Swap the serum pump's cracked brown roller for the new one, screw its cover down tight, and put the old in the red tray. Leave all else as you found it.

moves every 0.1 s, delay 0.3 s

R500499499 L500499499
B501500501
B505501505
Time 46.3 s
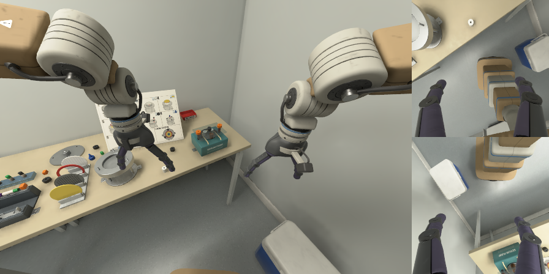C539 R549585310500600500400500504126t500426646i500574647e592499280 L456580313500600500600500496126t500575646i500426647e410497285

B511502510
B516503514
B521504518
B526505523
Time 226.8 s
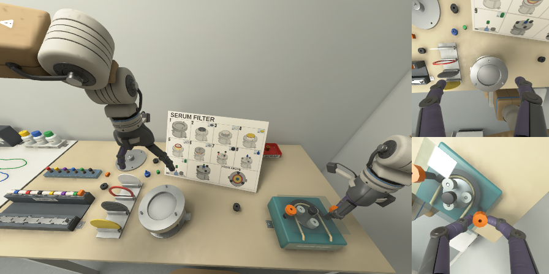C539 R597606293500600500586500551021t500481645i500518646e631518256 L456580313500600500600500496126t500575646i500426647e410497285

R498499499501557500500
R498498499500556500500
R498499500500556500500
R498499500500556500500e498500503
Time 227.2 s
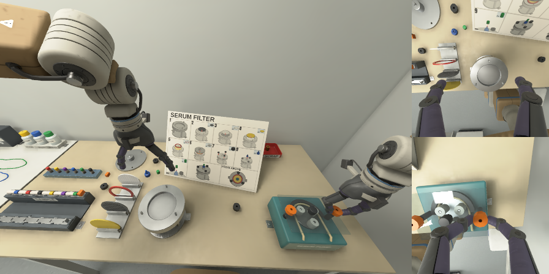C539 R597606293500600500597500475020t500481645i500518646e631519256 L456580313500600500600500496126t500575646i500426647e410497285

R498498500500557500500
R498498500500557500500
R498499500500557500500
R499499500500556500500e499499502
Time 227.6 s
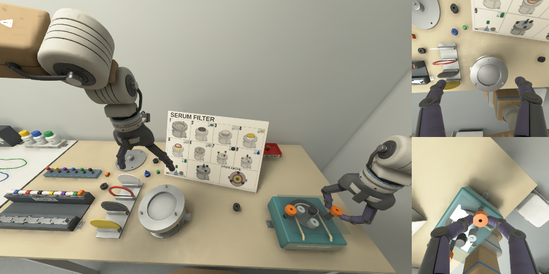C539 R597606293500600500546500411020t500481645i500518646e631519257 L456580313500600500600500496126t500575646i500426647e410497285

R499498500500555500500
R498499500500556500500
R499499500500557500500
R499498500500557500500e499500502
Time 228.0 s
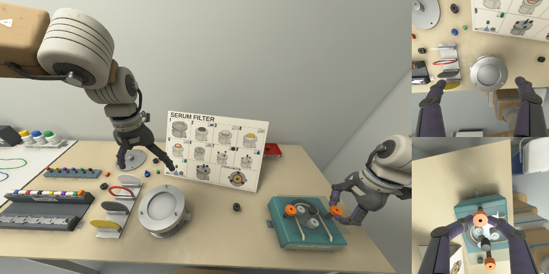C539 R597606293500600500465500406020t500481645i500518646e632520257 L456580313500600500600500496126t500575646i500426647e410497285

R499499499500556500500
R499499500500556500500
R499498500500556500500e499500502
R499499499500557500500
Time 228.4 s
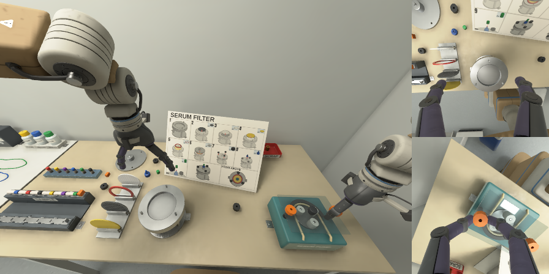C539 R597606294500600500407500464020t500481645i500518646e632521257 L456580313500600500600500496126t500575646i500426647e410497285

R499499499500556500500
R499498499500557500500
R499499499500556500500e498497501
R499499499500555500500e496491501
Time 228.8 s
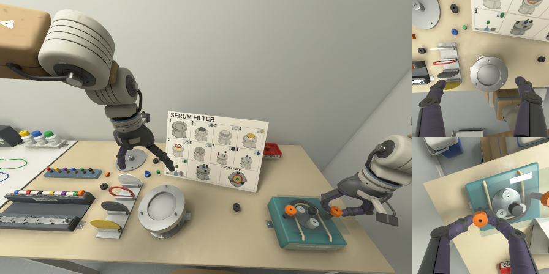C539 R597606294500600500410500545020t500481645i500518646e632521257 L456580313500600500600500496126t500575646i500426647e410497285

R499498499500556500500
R498499499501552500500t500520491i500471486
R498499499501533500500t500507498i500489497
R498498499500507500500t500499500i500501500
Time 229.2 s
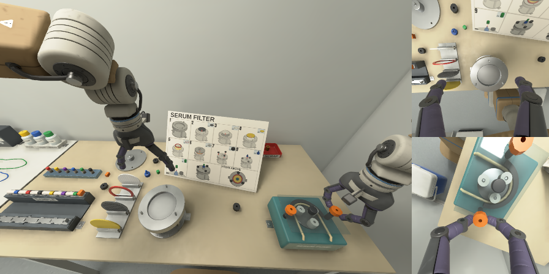C539 R597606293500600500474500596020t500481645i500518646e632520257 L456580313500600500600500496126t500575646i500426647e410497285

R497499499500478500500t500497500i500503500
R498499499500456500500t500496500i500504500e497496502
R499499499500445500500
R499498499500443500500
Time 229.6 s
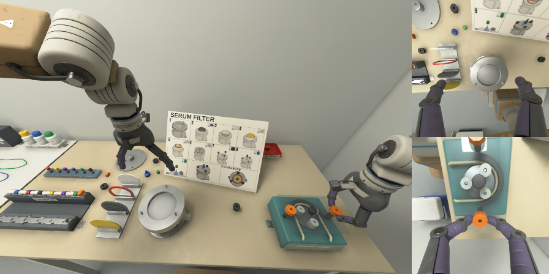C539 R597606293500600500507500600024t500479646i500519646e632521257 L456580313500600500600500496126t500575646i500426647e410497285

R499498498500443500500i500502500
R499498499500443499500i500502500e498497503
R499499499500444499500t500499500i500502500
R499499499500443500500e499497501
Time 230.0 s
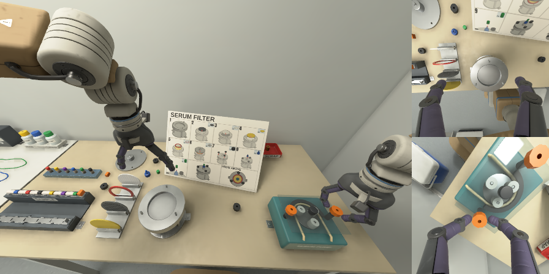C539 R597606293500600500434500575030t500476646i500523646e632520256 L456580313500600500600500496126t500575646i500426647e410497285

R499498499500443500500
R499498499500444500500
R499499499500444500500e499497501
R499499499500445500500
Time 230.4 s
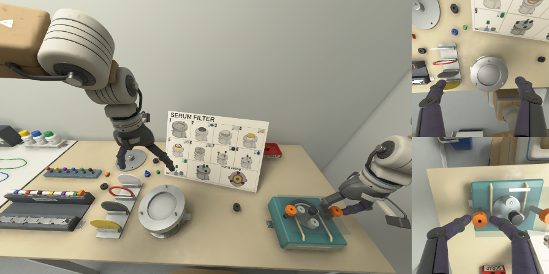C539 R597606293500600500400500500033t500475646i500525646e631519257 L456580313500600500600500496126t500575646i500426647e410497285

R499498499500445500500
R499498498500445500500
R499498498501444500500e497496501
R499498499501443500500
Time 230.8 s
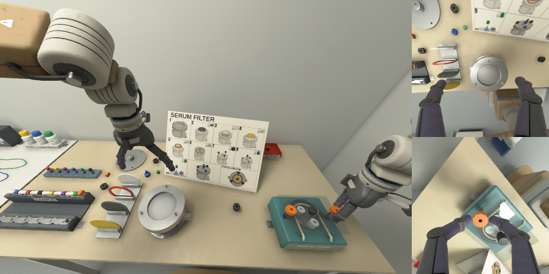C539 R597606293500600500433500426033t500475646i500525646e631518257 L456580313500600500600500496126t500575646i500426647e410497285

R499498499500444500500
R499499499500444500500
R499499499500444500500e498497502
R499498499501444500500
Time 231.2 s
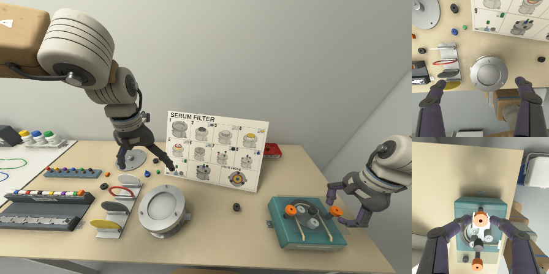C539 R597606293500600500510500400033t500475646i500525646e631517256 L456580313500600500600500496126t500575646i500426647e410497285

R499498499501444500500
R499498499500443499500e498498503
R499498499500445499500
R499498499500445500500e498496501
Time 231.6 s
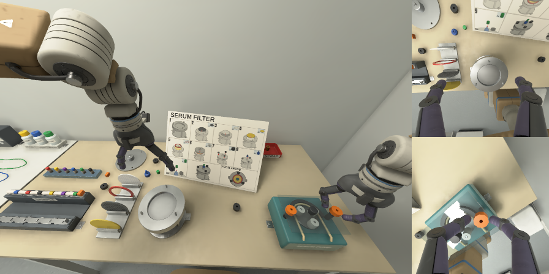C539 R597606293500600500580500441033t500475646i500525646e631517256 L456580313500600500600500496126t500575646i500426647e410497285

R500499499500444500500
R499499499500448500500t500504500i500495500
R499498499500467500500
R499498499500487500500i500495500
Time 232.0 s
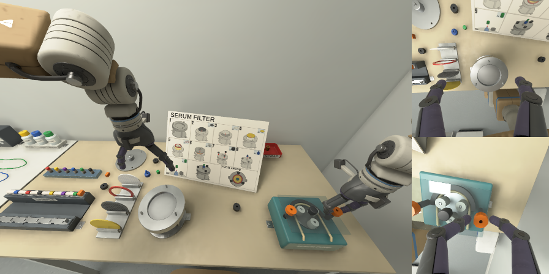C539 R597606293500600500598500520033t500475646i500525646e630516257 L456580313500600500600500496126t500575646i500426647e410497285

Rt500504500i500495500
Rt500503499i500494498
Rt500513495i500479491
Rt500521491i500468484
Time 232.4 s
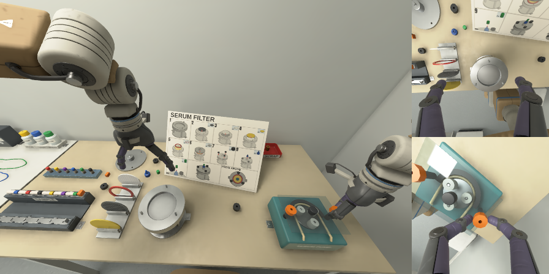C539 R597606293500600500583500556025t500479646i500520647e630516257 L456580313500600500600500496126t500575646i500426647e410497285

R499499499500504500500t500523490i500465482
R499498498500523500500t500524489i500465481e499498501
R499498498500544500500
R499498498500554500500t500525488i500463480
R499498498500557500500i500463479
R498498498500557500500e500500501
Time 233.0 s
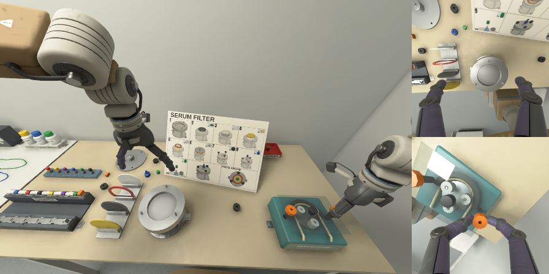C539 R597606293500600500590500544021t500481645i500518646e630516256 L456580313500600500600500496126t500575646i500426647e410497285

R498498498500556500500
R498498498500556500500
R497498498500557500500e499500502
R497498498500556500500
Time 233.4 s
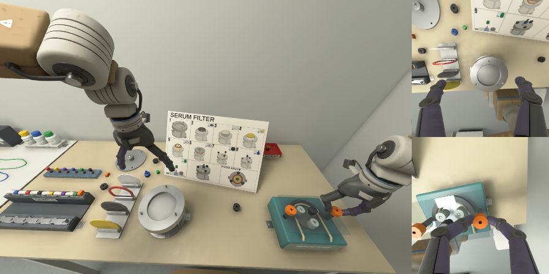C539 R597606293500600500593500465020t500481645i500518646e630517256 L456580313500600500600500496126t500575646i500426647e410497285

R497498499500557500500
R497498499500557500500
R497498499500556500500e499500502
R498498500501558500500
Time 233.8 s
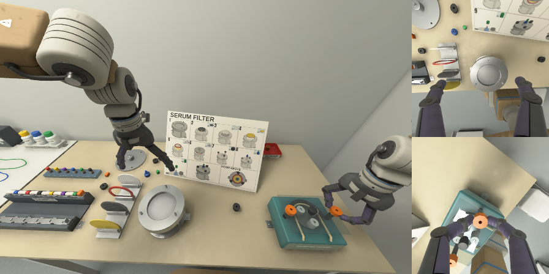C539 R597606293500600500537500407021t500481645i500518646e630517256 L456580313500600500600500496126t500575646i500426647e409497285

R498498500501557500500
R498498500500556500500e500501502
R498498500500558500500
R498498500500557500500
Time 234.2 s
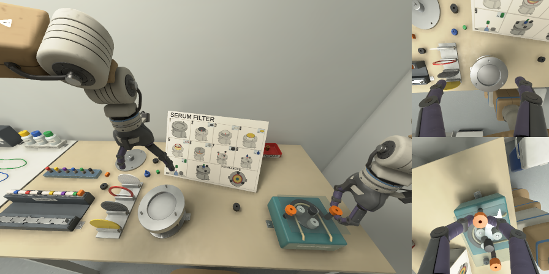C539 R597606293500600500455500411021t500481645i500518646e631518257 L456580313500600500600500496126t500575646i500426647e410497285

R498498500501556500500e499499501
R499498500501556500500
R499498500500557500500
R499498500500556500500
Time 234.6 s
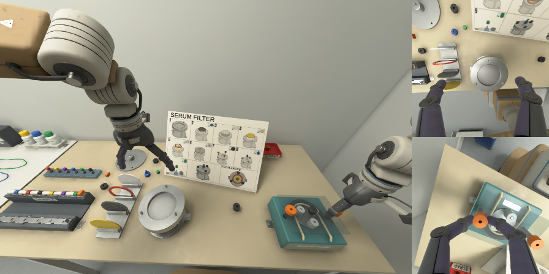C539 R597606293500600499403500474021t500481645i500518646e631519257 L456580313500600500600500496126t500575646i500426647e410497285

R499498500501557500500e498500502
R499498500501556500500
R499498500500557500500
R499498500500557500500
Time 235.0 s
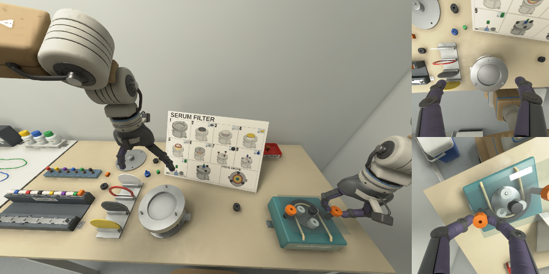C539 R597606293500600500416500554021t500481645i500518646e632520257 L456580313500600500600500496126t500575646i500426647e410497285

R499498500500553500500t500519492i500471486e499500502
R499498499500533500500t500507498i500489497
R499498499500509500500t500499500i500501500
R499498499500478500500t500497500i500503500
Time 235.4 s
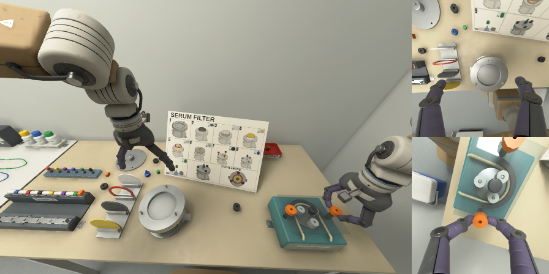C539 R597606293500600500483500599021t500481645i500518646e632521257 L456580313500600500600500496126t500575646i500426647e410497285

R500498499501456500500t500497500i500503500
R500499499501446500500e498497501
R499499499500443499500
R499498499500444499500i500502500
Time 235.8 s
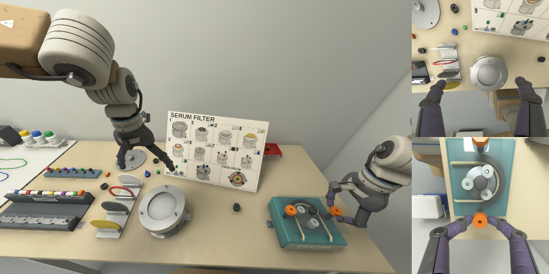C539 R597606293500600500498500600026t500478646i500520646e632520257 L456580313500600500600500496126t500575646i500426647e410497285

R499498498500444500500i500502500
R499499498500444500500t500499500i500502500e498497501
R499499499500443500500
R499498499500444500500t500499500i500501500
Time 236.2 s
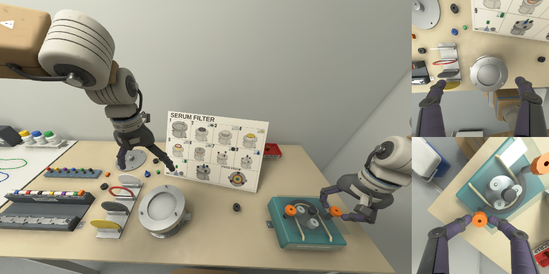C539 R597606293500600500426500567029t500476646i500522646e632520257 L456580313500600500600500496126t500575646i500426647e410497285

R499498499500444500500t500499500i500501500
R499498499500445499500e497496503
R499498499500444499500
R499498499500444500500
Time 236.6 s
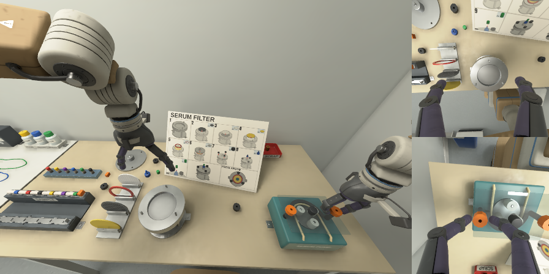C539 R597606293500600500401500489032t500476646i500524646e632519256 L456580313500600500600500496126t500575646i500426647e410497285

R499499499500445500500e498498502
R499499499500444500500
R499498499500443500500
R499498499501444500500e498497501
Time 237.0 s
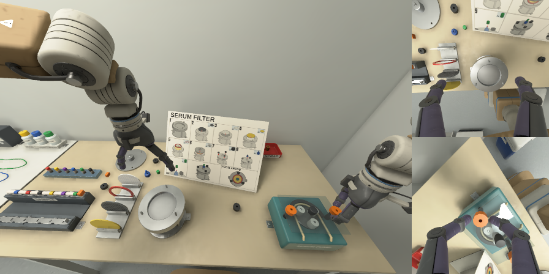C539 R597606293500600500441500419033t500475646i500525646e631519257 L456580313500600500600500496126t500575646i500426647e410497285

R499498498501444500500
R499498499500443500500
R499499499500443500500
R499499499500445500500e497496502
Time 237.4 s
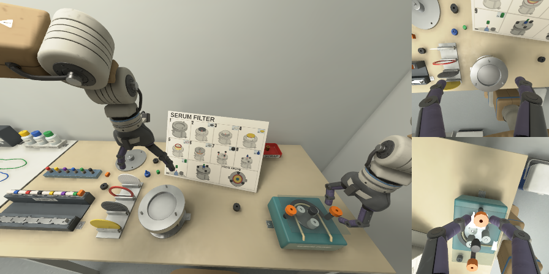C539 R597606293500600500519500402033t500475646i500525646e631518257 L456580313500600500600500496126t500575646i500426647e410497285

R499498499500444500500
R499498499500443500500
R499498499501443500500
R499499499501444500500e498497501
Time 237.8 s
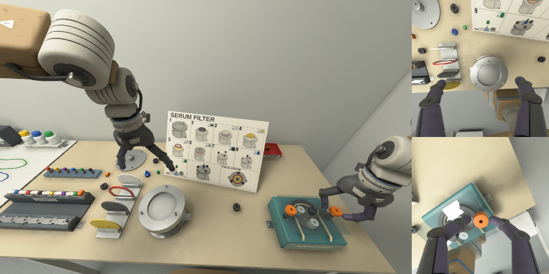C539 R597606293500600500586500449033t500475646i500525646e631517257 L456580313500600500600500496126t500575646i500426647e410497285

R499498499500447500500t500504500i500496500
R499498499500466500500
Ri500496500
R499499498500498500500t500504500i500496500
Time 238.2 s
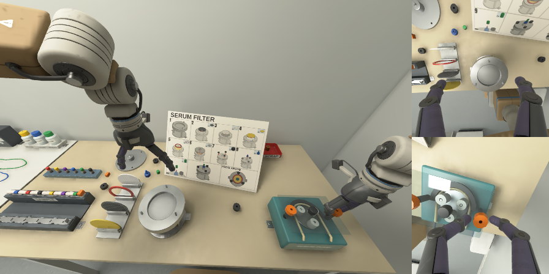C539 R597606293500600500596500529033t500475646i500525646e630516256 L456580313500600500600500496126t500575646i500426647e410497285

Rt500499500i500496500
Rt500503499i500494498
Rt500514495i500479491
R499498499500504500500t500524489i500466482
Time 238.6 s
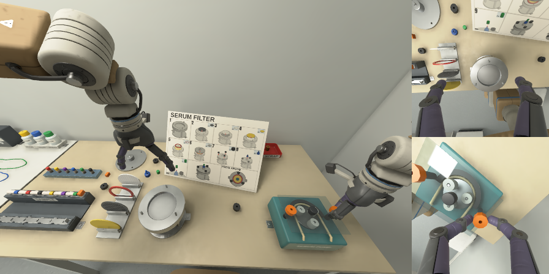C539 R597606293500600500582500557026t500479646i500521647e630516256 L456580313500600500600500496126t500575646i500426647e410497285

R499498499500523500500t500526488i500462479
R499498499500544500500
R499498499500554500500t500525488e499500502
R499498499500557500500
R499498499500557499500
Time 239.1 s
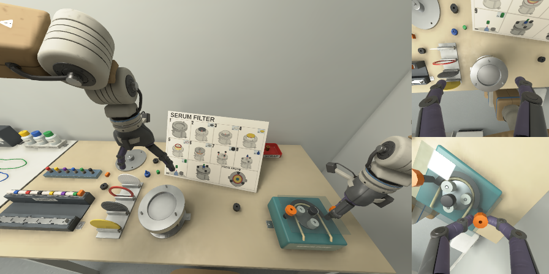C539 R597606293500600500590500544021t500481645i500519646e630516256 L456580313500600500600500496126t500575646i500426647e410497285

R498498499500556500500
R498498499500556500500e500500501
R498498499500556500500
R498498499500557499500
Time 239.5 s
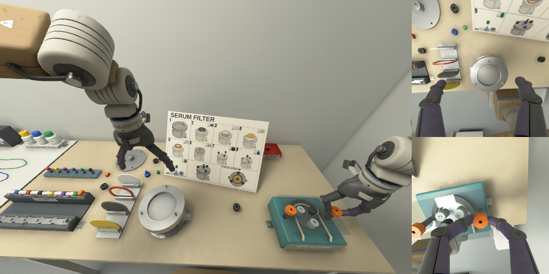C539 R597607293500600500594500465021t500481645i500518646e631517257 L456580313500600500600500496126t500575646i500426647e410497285

R498498499500556500500e499500502
R498498499501556500500
R498498499501555500500
R498498499500555500500
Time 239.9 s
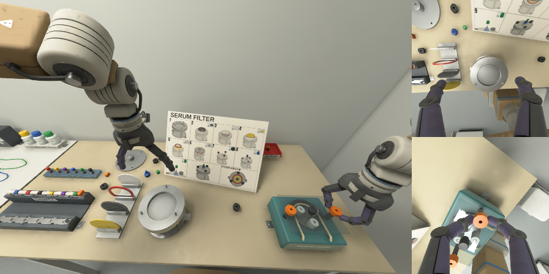C539 R597607293500600500536500407021t500481645i500519646e631518257 L456580313500600500600500496126t500575646i500426647e410497285

R498498500500557500500e499499502
R498498500500557500500
R498498500500556500500
R498498500500557500500
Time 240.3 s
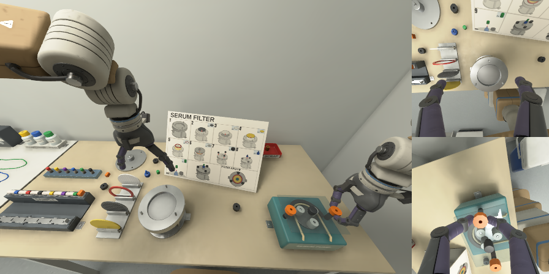C539 R597607293500600500456500410021t500481645i500518646e631519257 L456580313500600500600500496126t500575646i500426647e410497285

R498498500501557500500e499499501
R498498500501557500500
R498498500501556500500
R499498500500556500500
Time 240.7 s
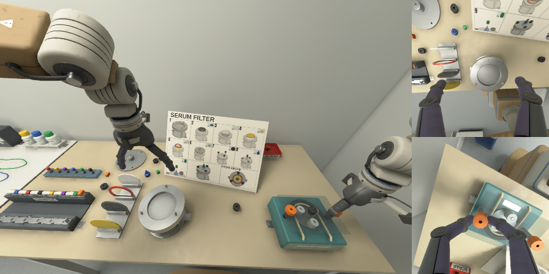C539 R597607293500600499404500473021t500481645i500518646e631519257 L456580313500600500600500496126t500575646i500426647e410497285

R499498500500557500500e500499501
R499498500501556500500
R499498500501555500500
R499498500500557500500
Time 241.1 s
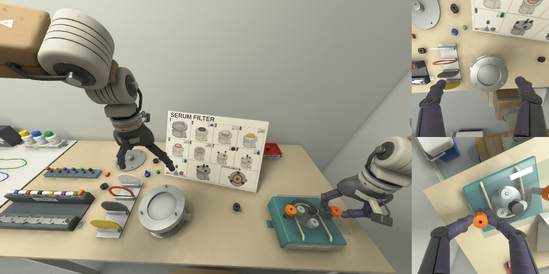C539 R597606293500600500416500554020t500481645i500518646e631520257 L456580313500600500600500496126t500575646i500426647e410497285

R499498500500553500500t500520492i500471487e499499502
R499498500501532500500t500507498i500489497
R499498500501508500500t500499500i500501500
R499498499500479500500t500497500i500503500
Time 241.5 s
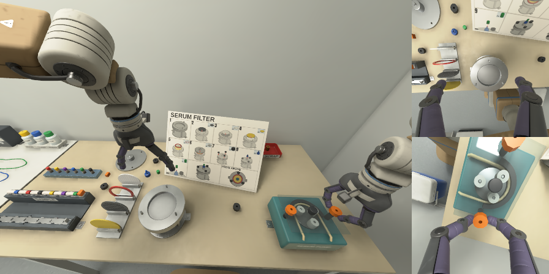C539 R597607293500600500484500599020t500481645i500518646e632521257 L456580313500600500600500496126t500575646i500426647e410497285

R499498499500456500500t500497500i500503500
R499498499500446500500
R499499499500443500500e498495501
R499499499500444500500i500502500
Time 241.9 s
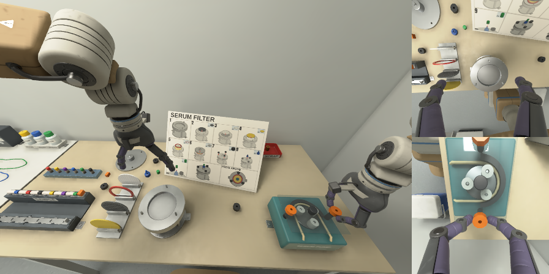C539 R597606293500600500499500600025t500478646i500520646e632520257 L456580313500600500600500496126t500575646i500426647e410497285

R499498499500445499500i500502500
R499498499500444500500t500499500i500502500
R499498499500443500500
R499499498500445500500t500499500i500501500e498498502
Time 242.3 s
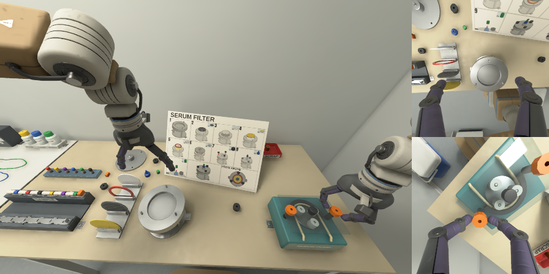C539 R597606293500600500426500567029t500476646i500522646e631519257 L456580313500600500600500496126t500575646i500426647e410497285

R499499498500444500500t500499500i500501500
R499498499500444500500
R499498499501444500500e498497501
R499498499501443500500
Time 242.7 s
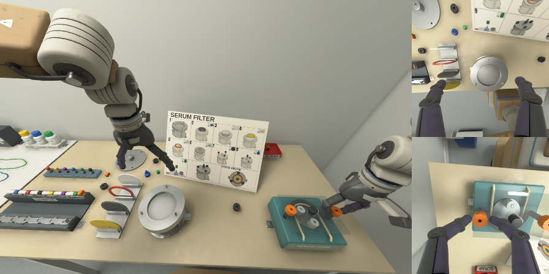C539 R597606293500600500401500490032t500476646i500524646e631519257 L456580313500600500600500496126t500575646i500426647e410497285

R499498499500444499500
R500499499500445499500e497497503
R499499499500444500500
R499498499500445500500
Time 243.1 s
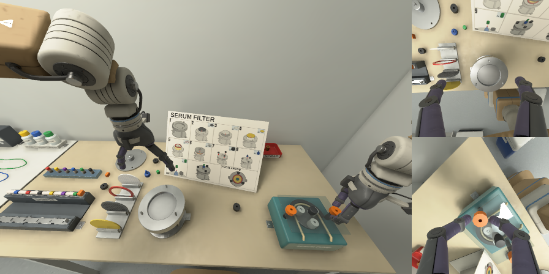C539 R597606293500600500441500419033t500475646i500524646e631519256 L456580313500600500600500496126t500575646i500426647e410497285

R499498499500444500500e498497502
R499498499500444500500
R499498499501443500500
R499499499500444500500e499498501
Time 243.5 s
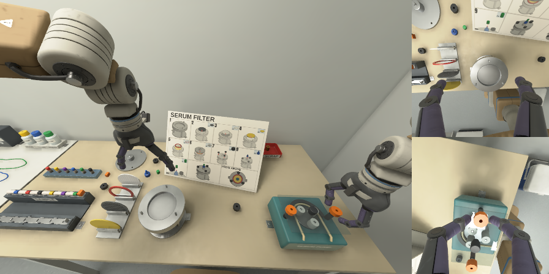C539 R597606293500600500520500402033t500475646i500525646e631518257 L456580313500600500600500496126t500575646i500426647e410497285

R499499498500444500500
R499498499500445500500
R499498499500443500500e499497501
R499498499500443500500
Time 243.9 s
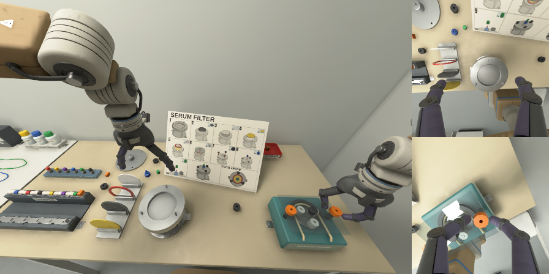C539 R597606293500600500586500450033t500475646i500525646e631517257 L456580313500600500600500496126t500575646i500426647e410497285

R499498499500448500500t500504500i500496500
R499499499500467500500
R499499499500488500500t500504500i500496500
Rt500504500i500496500
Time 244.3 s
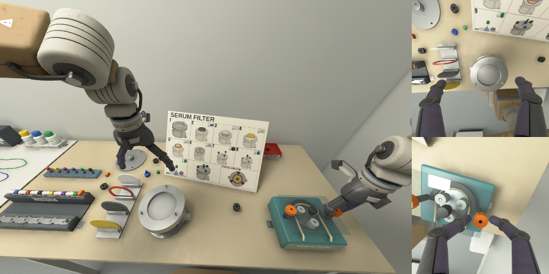C539 R597606293500600500595500530033t500475646i500525646e630516257 L456580313500600500600500496126t500575646i500426647e410497285

Rt500504500i500496500
Rt500504499i500494498
Rt500514494i500479491
R499498499501504500500t500523489i500466482
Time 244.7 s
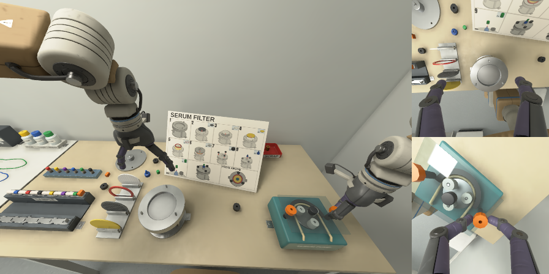C539 R597606293500600500582500557024t500480646i500521647e630516257 L456580313500600500600500496126t500575646i500426647e410497285

R499498499501523500500t500526487i500463479e499497500
R499498499500544500500t500526487i500462479
R499498499500554500500
R499498499500556500500
R499497499500557500500e499500502
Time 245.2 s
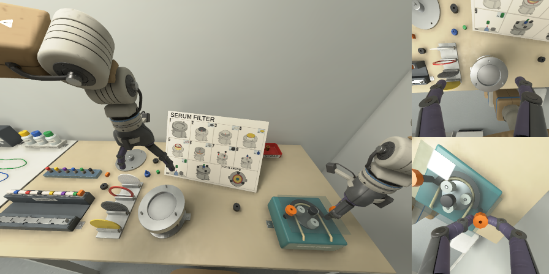C539 R597607293500600500590500544020t500481645i500519646e630516256 L456580313500600500600500496126t500575646i500426647e410497285

R499497499500556500500
R498498499500555500500
R498498499500556500500
R498498499500556500500e499498501
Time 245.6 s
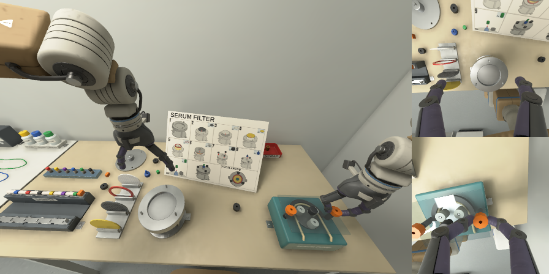C539 R597607293500600500593500464020t500482645i500519646e631517257 L456580313500600500600500496126t500575646i500426647e410497285

R498497499500556500500
R498497499500556500500
R498498499500557500500
R498498499500557500500
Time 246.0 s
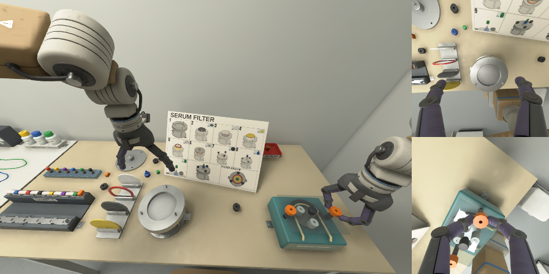C539 R597607293500600500537500407020t500482645i500519646e631518257 L456580313500600500600500496126t500575646i500426647e410497285

R498498499500555500500e498498502
R498497499500555500500
R498497500500557500500
R498498500500556500500
